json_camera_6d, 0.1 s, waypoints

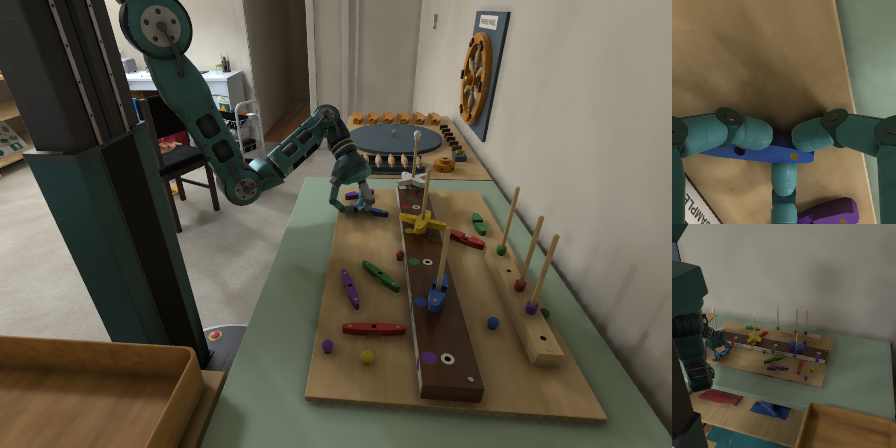R 56 -33 958, 16 88 44, -57 -28 77, 18, tips 0 -18 136, 13 8 136, -16 9 136. Base. Camera 476, -1 -86 -51
{"arm": {"position": [0.056, -0.033, 0.958], "rotation": [-0.802, 0.380, -0.460, -0.574, -0.279, 0.770], "gripper": 0.018, "thumb": [0.000, -0.018, 0.136], "index": [0.013, 0.008, 0.136], "middle": [-0.016, 0.009, 0.136]}, "base": [0.000, 0.000, 0.000]}

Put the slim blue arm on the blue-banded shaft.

{"arm": {"position": [0.056, -0.041, 0.953], "rotation": [-0.806, 0.380, -0.454, -0.569, -0.281, 0.773], "gripper": 0.004, "thumb": [0.000, -0.017, 0.135], "index": [0.012, 0.007, 0.135], "middle": [-0.012, 0.007, 0.134]}, "base": [0.000, 0.000, -0.001]}
